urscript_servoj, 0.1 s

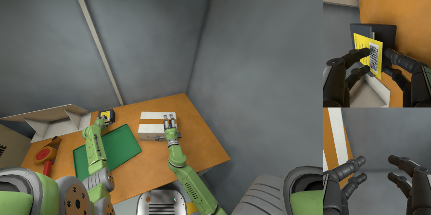R joints -35 -43 39 103 -60 -35 77, 508 -39 258, 99 13 -5, 5 0 100, 38, tips 19 -27 146, 18 27 147, -18 28 147, -18 -28 147. L joints 32 -8 46 52 33 -47 -14, 620 469 79, 76 21 -62, -60 -16 -79, 24, tips 18 20 146, 18 -20 147, -18 -21 146, -18 20 147. Torso joints 747. Base. Head 0 48. Camera 111 1 812, 67 0 -74, 0 -100 0
servoj([-0.6127, -0.7451, 0.6794, 1.7912, -1.0427, -0.6033, 1.3359]) # right
rq_move(177) # right
set_thumb([0.019, -0.027, 0.146]) # right
set_index([0.018, 0.027, 0.147]) # right
set_middle([-0.018, 0.028, 0.147]) # right
set_ring([-0.018, -0.028, 0.147]) # right
servoj([0.5594, -0.1449, 0.7979, 0.9069, 0.5688, -0.8217, -0.2473]) # left
rq_move(207) # left
set_thumb([0.018, 0.020, 0.146]) # left
set_index([0.018, -0.020, 0.147]) # left
set_middle([-0.018, -0.021, 0.146]) # left
set_ring([-0.018, 0.020, 0.147]) # left
set_torso([0.747])
set_base([0.000, 0.000, 0.0000])
set_head([-0.0023, 0.8370])

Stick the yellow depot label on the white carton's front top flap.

servoj([-0.6132, -0.7457, 0.6791, 1.7922, -1.0433, -0.6039, 1.3367]) # right
rq_move(190) # right
set_thumb([0.019, -0.025, 0.146]) # right
set_index([0.018, 0.024, 0.147]) # right
set_middle([-0.018, 0.024, 0.147]) # right
set_ring([-0.018, -0.025, 0.147]) # right
servoj([0.5594, -0.1438, 0.7976, 0.9062, 0.5689, -0.8216, -0.2473]) # left
rq_move(224) # left
set_thumb([0.018, 0.016, 0.146]) # left
set_index([0.018, -0.014, 0.147]) # left
set_middle([-0.018, -0.016, 0.146]) # left
set_ring([-0.018, 0.014, 0.147]) # left
set_base([0.000, 0.000, 0.0001])
